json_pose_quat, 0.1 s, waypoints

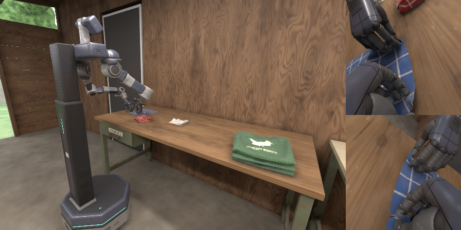R 526 72 815, 0 0 -100, 13 99 0, 1, tips 15 40 123, 21 56 125, 4 57 125, -12 52 122, -28 54 109. L 527 236 815, 0 -1 -100, -18 98 -1, 28, tips 16 -27 124, 21 -69 125, 4 -71 125, -12 -67 122, -28 -69 110. Base. Camera -526 -1191 1243, 76 59 -26, 62 -78 2
{"right": {"position": [0.526, 0.072, 0.815], "rotation": [0.001, 0.066, 0.998, 0.002], "gripper": 0.001, "thumb": [0.015, 0.040, 0.123], "index": [0.021, 0.056, 0.125], "middle": [0.004, 0.057, 0.125], "ring": [-0.012, 0.052, 0.122], "little": [-0.028, 0.054, 0.109]}, "left": {"position": [0.527, 0.236, 0.815], "rotation": [0.001, 0.089, -0.996, 0.003], "gripper": 0.028, "thumb": [0.016, -0.027, 0.124], "index": [0.021, -0.069, 0.125], "middle": [0.004, -0.071, 0.125], "ring": [-0.012, -0.067, 0.122], "little": [-0.028, -0.069, 0.110]}, "base": [0.000, 0.000, 0.000]}

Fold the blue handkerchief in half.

{"right": {"position": [0.526, 0.072, 0.813], "rotation": [-0.003, 0.070, 0.998, 0.001], "gripper": 0.000, "thumb": [0.016, 0.043, 0.122], "index": [0.021, 0.053, 0.124], "middle": [0.004, 0.056, 0.125], "ring": [-0.012, 0.053, 0.122], "little": [-0.027, 0.054, 0.109]}, "left": {"position": [0.527, 0.234, 0.813], "rotation": [0.001, 0.088, -0.996, 0.001], "gripper": 0.025, "thumb": [0.015, -0.028, 0.125], "index": [0.021, -0.067, 0.125], "middle": [0.004, -0.067, 0.125], "ring": [-0.012, -0.065, 0.122], "little": [-0.028, -0.067, 0.110]}}
